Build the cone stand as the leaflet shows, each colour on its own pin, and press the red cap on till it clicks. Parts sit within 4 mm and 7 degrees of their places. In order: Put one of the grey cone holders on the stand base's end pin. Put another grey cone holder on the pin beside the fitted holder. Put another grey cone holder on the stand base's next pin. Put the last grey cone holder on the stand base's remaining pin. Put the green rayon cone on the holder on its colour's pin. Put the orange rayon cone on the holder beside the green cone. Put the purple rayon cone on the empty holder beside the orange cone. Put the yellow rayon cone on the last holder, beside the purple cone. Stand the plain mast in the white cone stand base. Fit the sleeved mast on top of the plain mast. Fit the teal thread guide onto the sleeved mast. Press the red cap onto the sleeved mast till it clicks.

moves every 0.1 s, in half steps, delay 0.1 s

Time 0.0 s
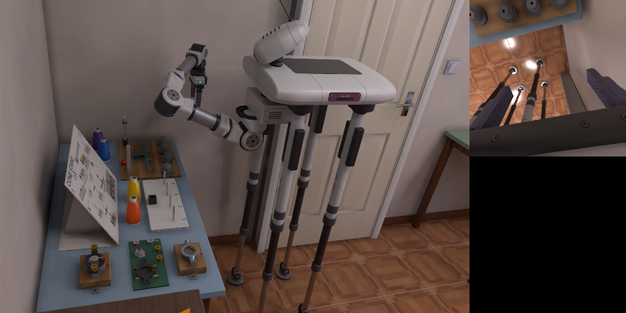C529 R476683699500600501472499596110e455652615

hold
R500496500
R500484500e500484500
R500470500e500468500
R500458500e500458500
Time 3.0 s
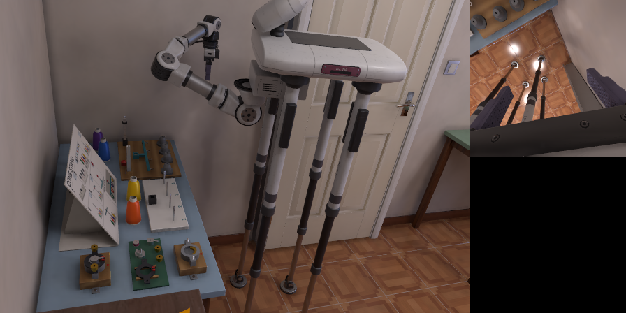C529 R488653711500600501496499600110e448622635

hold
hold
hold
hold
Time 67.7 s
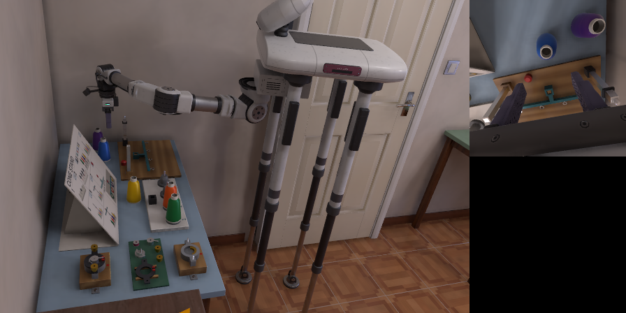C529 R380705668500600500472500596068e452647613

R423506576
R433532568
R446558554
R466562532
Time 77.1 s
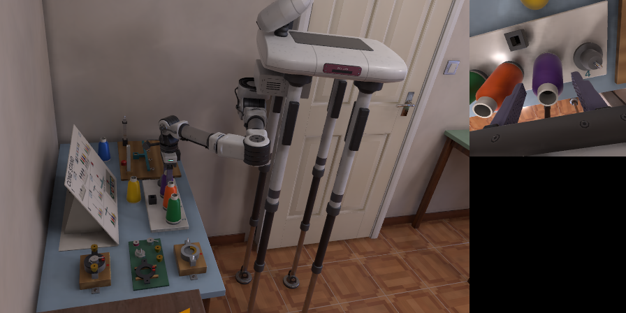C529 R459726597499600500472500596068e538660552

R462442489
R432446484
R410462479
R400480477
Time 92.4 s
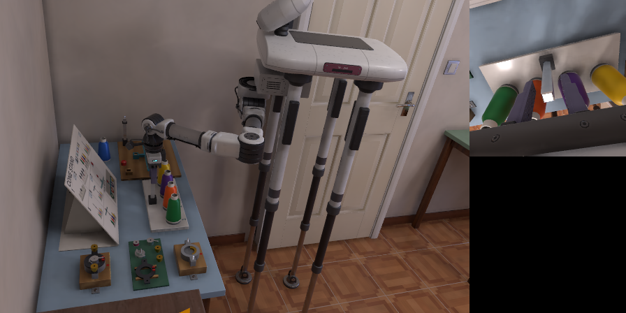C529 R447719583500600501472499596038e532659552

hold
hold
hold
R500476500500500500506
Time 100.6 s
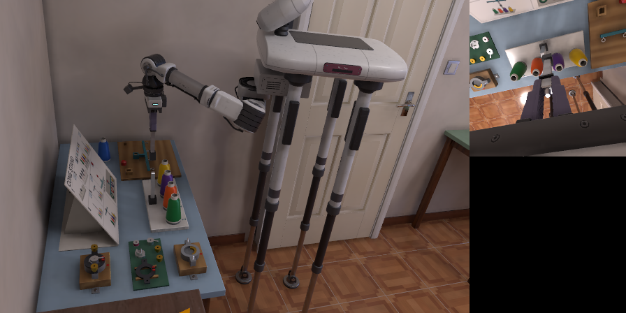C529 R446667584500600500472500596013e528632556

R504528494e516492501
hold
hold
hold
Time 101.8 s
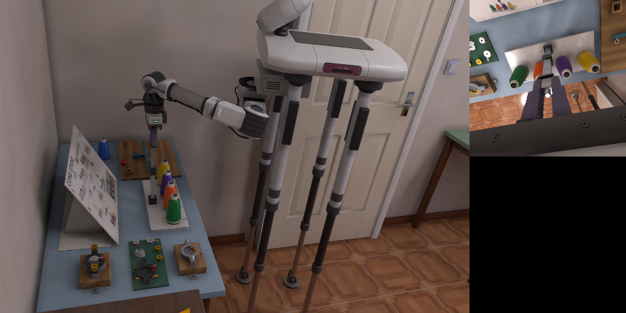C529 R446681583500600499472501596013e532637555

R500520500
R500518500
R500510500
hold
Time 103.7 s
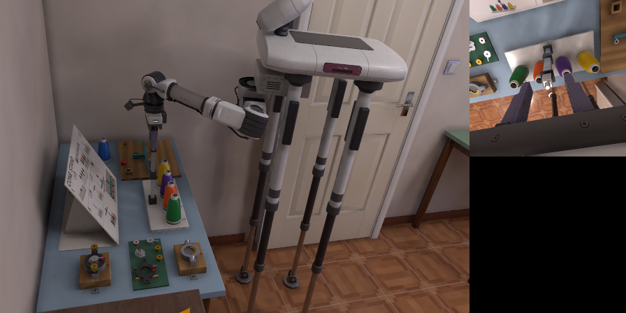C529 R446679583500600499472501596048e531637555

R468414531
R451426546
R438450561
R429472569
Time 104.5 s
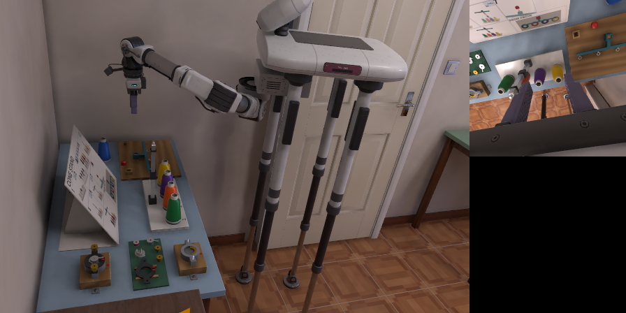C529 R420659609500600499472501596048e499622569

R424500574
R424502574
R423502575
R423500575
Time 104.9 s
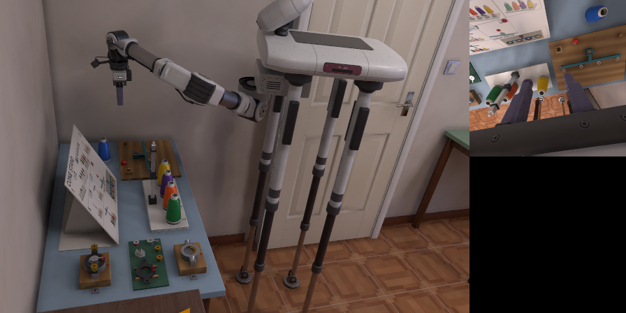C529 R404659625500600499472501596048e480622582

R424500574
R424502574
R424510572
R427520570
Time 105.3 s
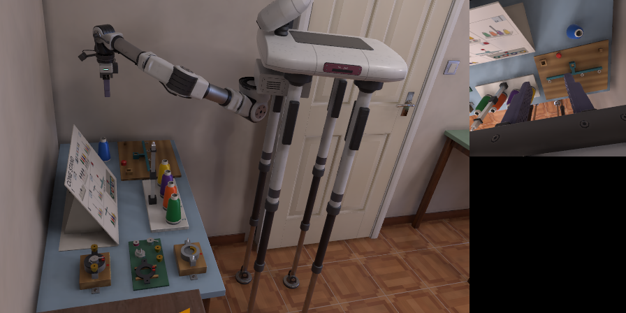C529 R387659641500600499472501596048e465623601

R434542562
R444564554503500501500
R458586538
R475600521500500500500
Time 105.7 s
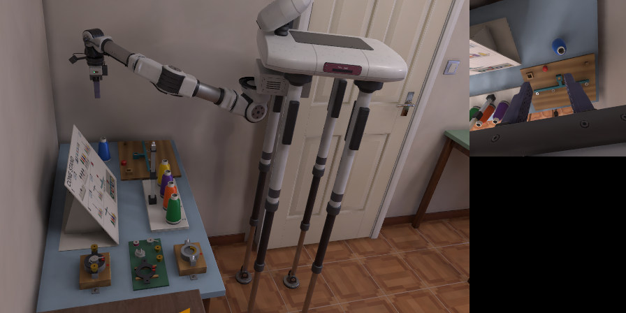C529 R376669652500600500472500596048e457629613

R490604507
R497606504
R500606500
R499606498
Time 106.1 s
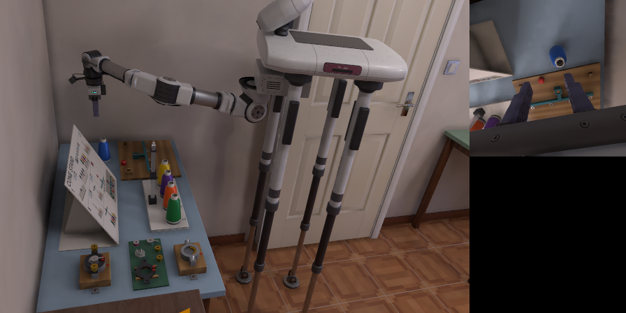C529 R374692654500600500472500596048e454639613

R499604498
R502598499
R502576499
R500552500
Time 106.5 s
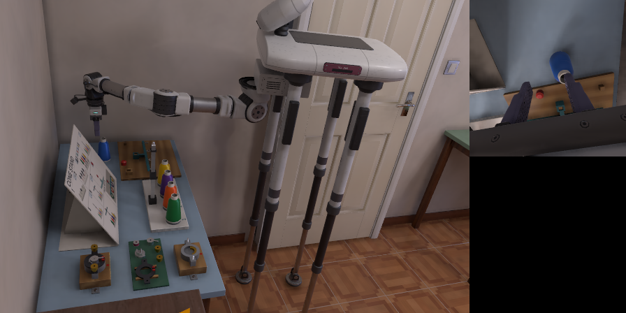C529 R374714654501600500472500596048e453650610

R500526500
R500508500
hold
hold
B496499500
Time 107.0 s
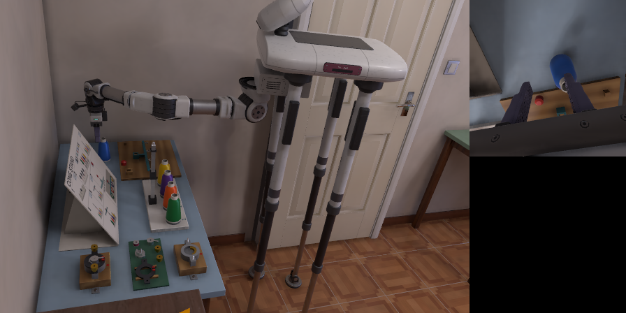C529 R374719654500600500472500596048e453654610

B486496500
B471491500
B458487499
B449485499
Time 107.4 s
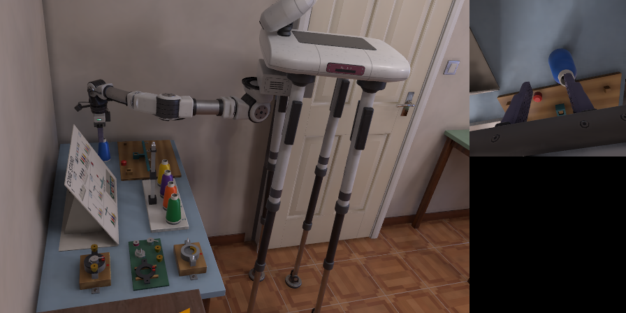C529 R379719656501600500472500596048e458654612

B445484500
B447484500
B453486500
B464489499
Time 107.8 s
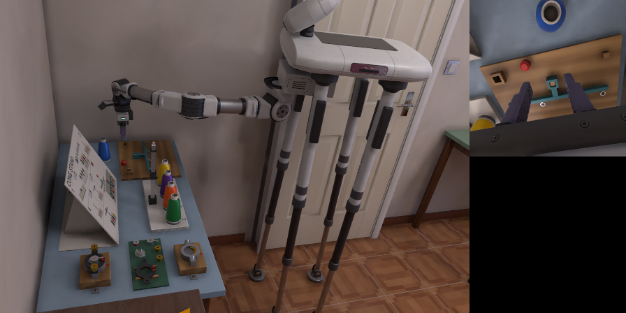C529 R402719664500600500472500596048e481654619

B478493499
hold
hold
hold
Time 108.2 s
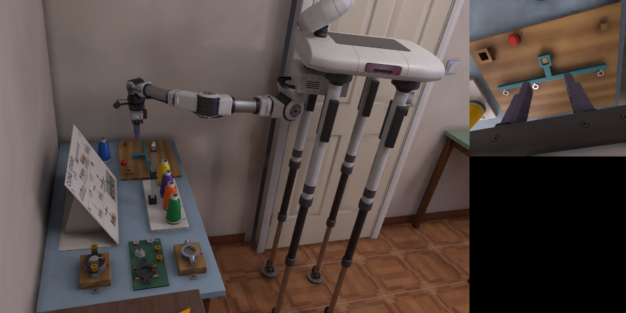C529 R413718668500600500472500596048e492654623

hold
hold
hold
hold
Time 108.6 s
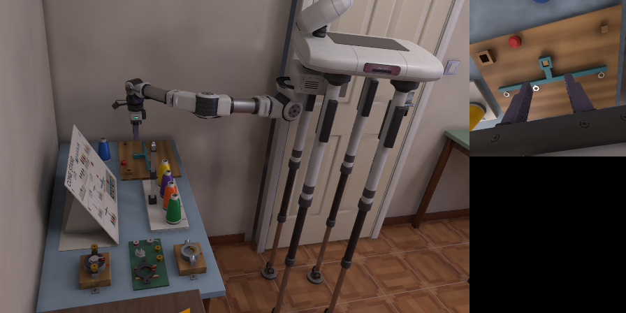C529 R413719668500600500472500596048e491654623

R500514500
R501530497
R500550496499500503500
R500562496
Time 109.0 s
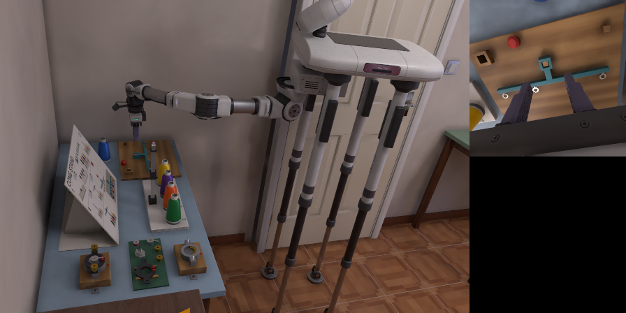C529 R413722668500600500472500596048e491655623

R501566497499500503500
R500566496499500503500
R501562497
R499554498
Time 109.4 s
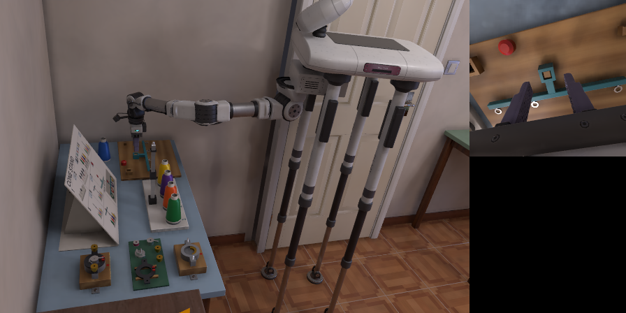C529 R413736667498600499472500596048e491662623

R500542500
R498530501
R500516500
hold
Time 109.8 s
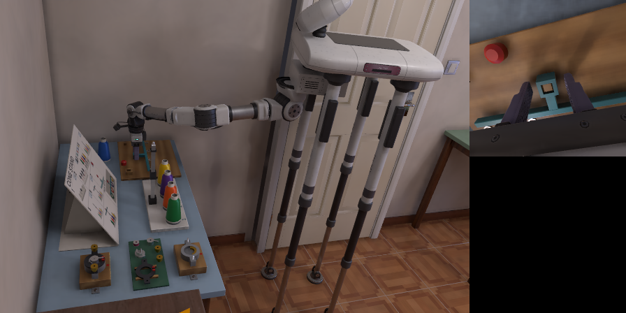C529 R412746667498600499472500596048e491667624

hold
R500498500500500500460
R500498500500500500460
R500500500500500500460
hold
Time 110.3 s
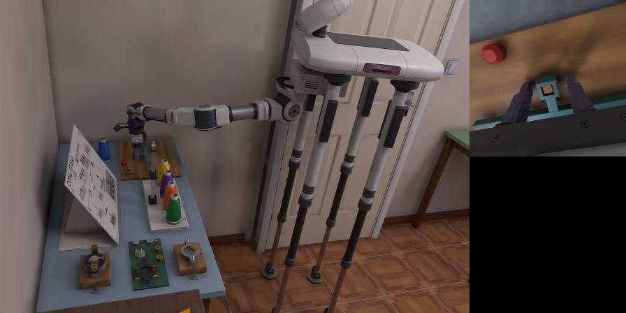C529 R413746667498600499472500596048e491667624

R500500500500500500462
hold
hold
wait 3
R500480500
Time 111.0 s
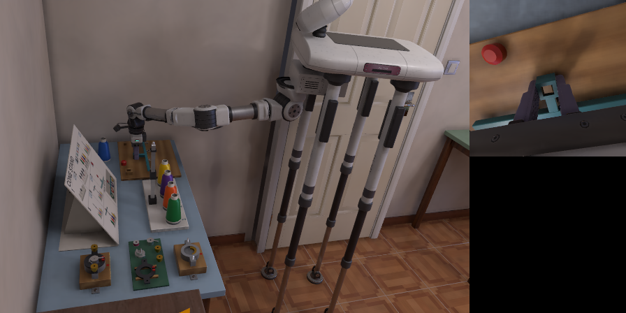C529 R413746667498600499472500596025e491667624

R500458500
R500444500
R500440500
R501426493
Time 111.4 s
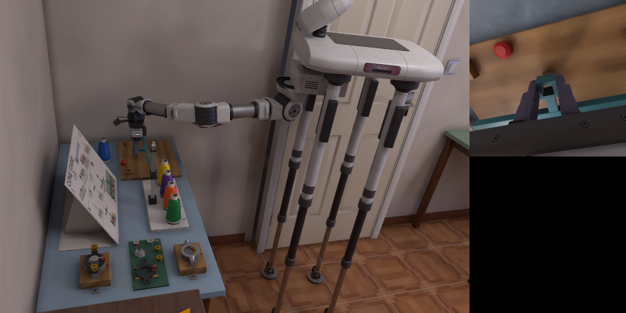C529 R413737667498600499472500596025e491663623

R504410485
R511400472
R518402458
R524412444
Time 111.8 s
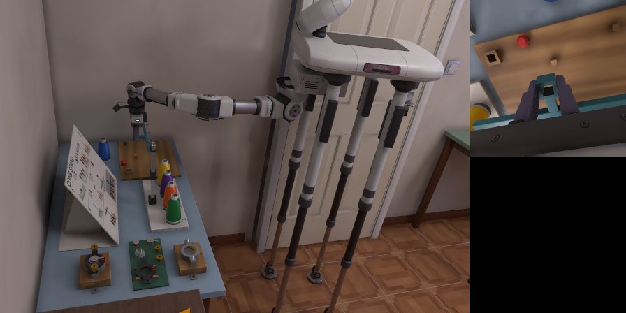C529 R414717662498600499472500596025e493654618

R529424431
R533436420
R534444413
R535448410501500497500
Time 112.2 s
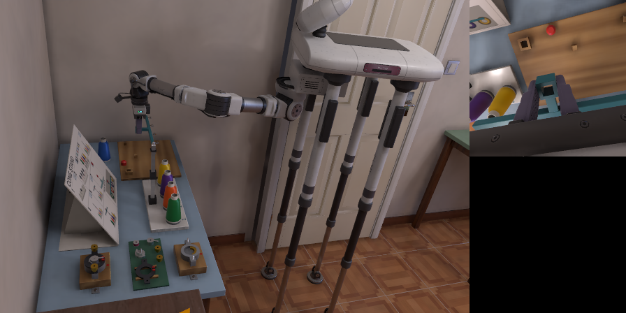C529 R422700644498600499472500596025e504643603

R535450410
R537450409
R537450411499502498500
R537450409
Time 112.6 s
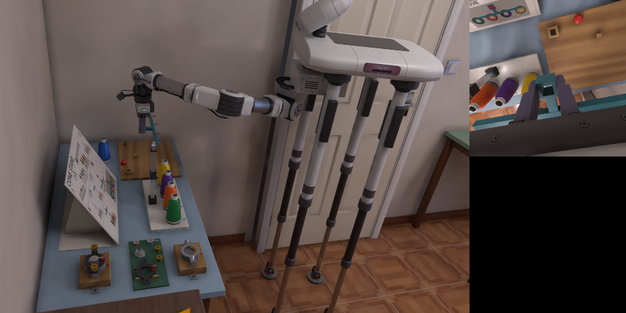C529 R428690627498600500472500596025e512638595

R535450410501500497500
R537448409501500497500
R537448409
R537450411
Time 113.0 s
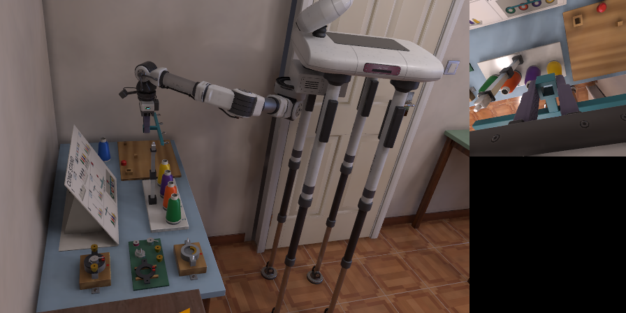C529 R436679607500600500473500596025e522634587

R537452409499500498500
R535454410
R533464416
R522498445
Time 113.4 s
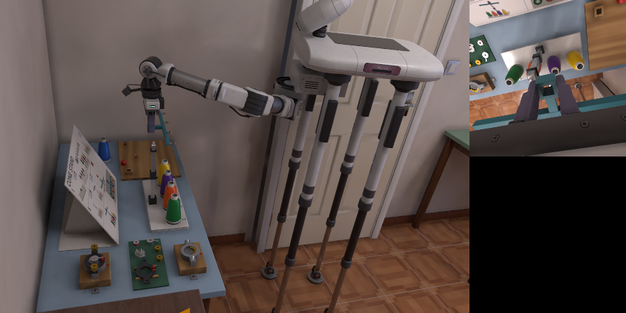C529 R444669588500600500473500596025e531630582

R510526475
R501526493
R500510500
hold
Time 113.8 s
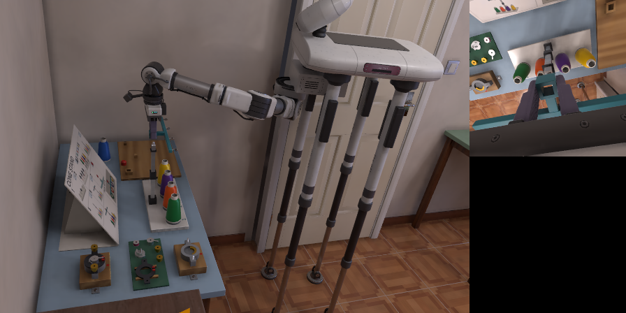C529 R446672582500600499473501596025e535631580

R500500500502500499500
R500500500
hold
hold
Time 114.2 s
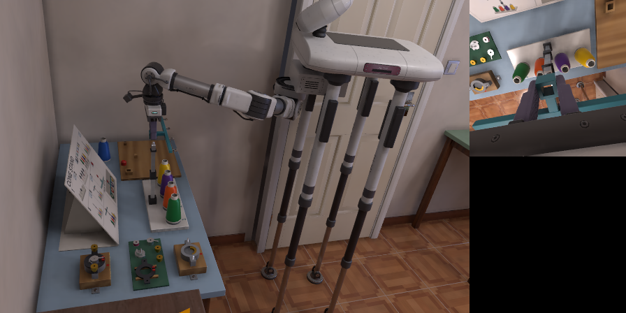C529 R446672582501600500473500596025e535631580

R503508501
R504518503499500498500
R503524501
R501524502
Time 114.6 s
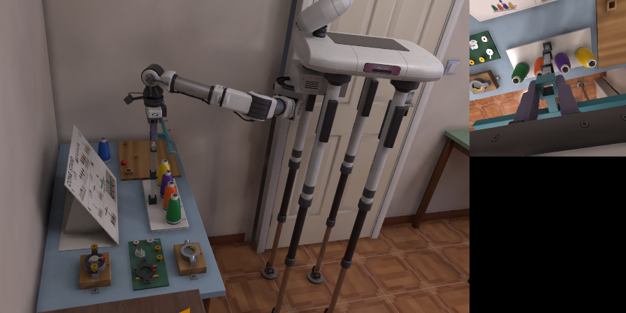C529 R447675583501600500473501596025e535632579

R500524500
R500524500
R502526499
R502524499
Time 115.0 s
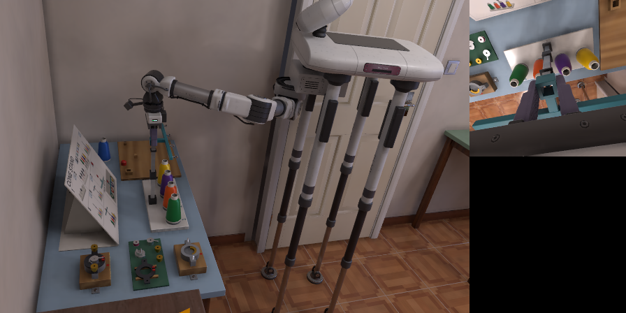C529 R447680583502600500473501596025e535634578

R500524500
R498522501
hold
R500502500
